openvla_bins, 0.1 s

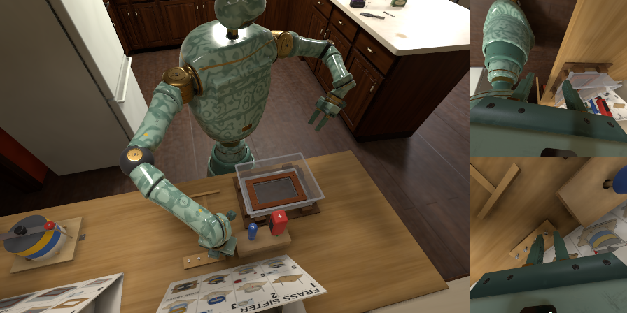R -51 326 757, 2 62 79, 96 22 -19, 20. L 369 -146 1020, -43 77 46, 19 58 -79, 57. Base. Camera 854, -2 -62 -78

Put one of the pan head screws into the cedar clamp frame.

127 129 129 128 128 128 39 128 128 128 128 128 128 132 128 128 128
